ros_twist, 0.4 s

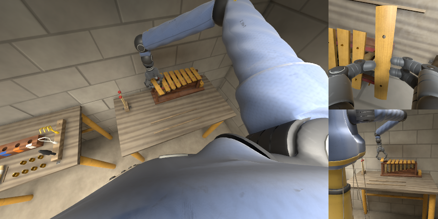R 789 -136 237, 3 -16 -99, -21 96 -16, 32, tips 0 -29 159, 15 26 159, -15 26 159. Base. Head -16 58. Camera 125 -24 928, 50 -14 -85, -28 -96 0

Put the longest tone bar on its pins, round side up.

twist: {linear: {x: 0.109, y: -0.072, z: -0.005}, angular: {x: -0.02, y: -0.01, z: -0.31}}
gripper: {position: 0.018}
thumb: {thumb_x: 0.000, thumb_y: 0.000, thumb_z: 0.000}
index: {index_x: 0.000, index_y: 0.000, index_z: 0.000}
middle: {middle_x: 0.000, middle_y: 0.000, middle_z: 0.000}
cmd_vel: {linear: {x: 0.000, y: 0.000}, angular: {z: 0.000}}
head: {pan: 0.00, tilt: 0.00}
